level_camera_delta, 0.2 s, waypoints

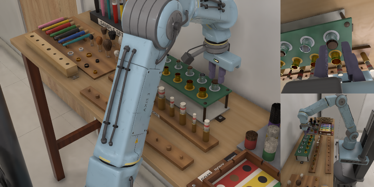R 182 651 946, 0 100 0, 62 0 -78, 23. Base. Camera 765, -3 60 80, 100 5 0

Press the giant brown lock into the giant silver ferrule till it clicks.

R507500490500500500500 B500500500
